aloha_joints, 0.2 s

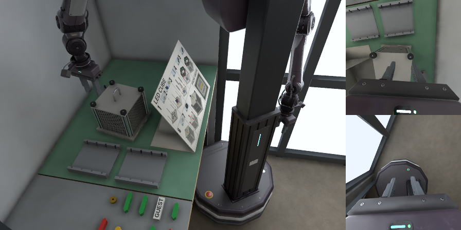R joints -2 16 -128 28 11 -16 -147, -40 -258 592, 0 0 -100, -100 0 0, 40. L joints 33 124 -88 109 -37 13 -146, 143 595 1064, 0 0 -100, 75 66 0, 44. Torso joints 938. Base. Camera -733 555 1724, 66 -21 -72, -38 -92 -8
[0.584, 2.168, -1.529, 1.908, -0.639, 0.225, -2.555, 0.40, -0.028, 0.280, -2.226, 0.490, 0.196, -0.277, -2.557, 0.36, 0.938, 0.000, 0.000, 0.000]

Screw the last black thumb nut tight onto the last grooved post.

[0.697, 2.217, -1.660, 1.993, -0.635, 0.151, -2.220, 0.40, -0.031, 0.276, -2.225, 0.480, 0.196, -0.272, -2.556, 0.37, 0.938, 0.000, 0.000, 0.000]
